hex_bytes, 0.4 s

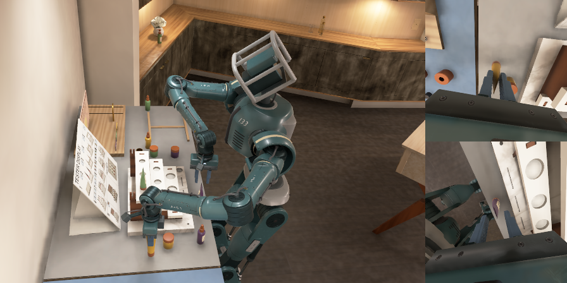R 65 1075 1238, 0 100 0, -100 0 -2, 36. L -108 1112 931, 1 100 0, -4 0 100, 15. Base. Camera 1188, 6 58 82, 99 -10 0

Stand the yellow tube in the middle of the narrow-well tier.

800800800800800800AC97FC7FE7D8800800800FF6800800800
